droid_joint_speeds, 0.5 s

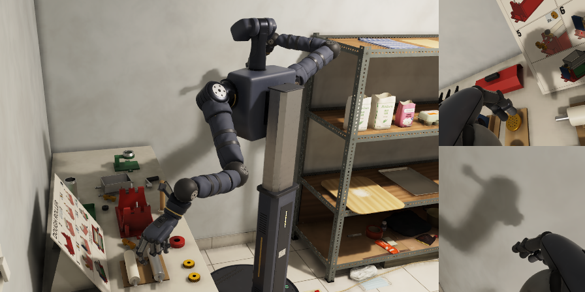R joints 17 112 -7 112 101 -57 22, 457 -438 447, 0 0 -100, 100 0 0, 96, tips 15 -12 123, 21 106 124, 4 106 125, -13 107 122, -28 104 102. L joints -45 12 110 80 50 -70 -15, -218 711 152, 1 0 -100, -4 -100 0, 66, tips 15 -6 124, 24 -87 125, 6 -87 125, -10 -40 66, -21 -39 60. Torso joints 801. Base. Camera -1157 1358 961, 67 -64 -37, -68 -73 4

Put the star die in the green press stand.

[0.00, 0.00, -0.01, 0.00, 0.00, 0.00, 0.00, 0.00, 0.000, 0.000, 0.000, 0.000, 0.000, 0.000, 0.000, 0.000, 0.000, 0.000, 0.000, 0.000, 0.000, 0.000, 0.000, 0.02, 0.27, 0.11, -0.91, -0.22, 0.50, -0.01, 0.32, 0.000, 0.000, 0.000, 0.000, 0.000, 0.000, 0.000, 0.000, 0.000, 0.000, 0.000, 0.000, 0.000, 0.000, 0.000, 0.002, 0.000, 0.000, 0.000]
